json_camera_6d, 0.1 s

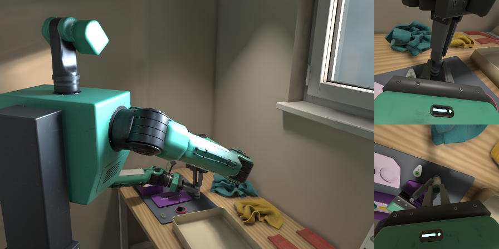R 50 281 1613, -2 96 28, 83 17 -54, 17. L 40 312 1623, 95 32 5, -5 29 -96, 25. Base. Camera 812, 2 -96 -28
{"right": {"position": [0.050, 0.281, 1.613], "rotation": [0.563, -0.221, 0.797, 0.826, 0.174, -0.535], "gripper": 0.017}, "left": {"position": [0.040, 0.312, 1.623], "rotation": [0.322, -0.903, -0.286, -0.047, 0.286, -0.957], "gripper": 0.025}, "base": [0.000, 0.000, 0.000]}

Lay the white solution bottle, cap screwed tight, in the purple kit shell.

{"right": {"position": [0.050, 0.280, 1.614], "rotation": [0.880, -0.119, 0.459, 0.474, 0.258, -0.842], "gripper": 0.007}, "left": {"position": [0.039, 0.313, 1.622], "rotation": [0.326, -0.900, -0.289, -0.050, 0.289, -0.956], "gripper": 0.019}, "base": [0.000, 0.000, 0.000]}
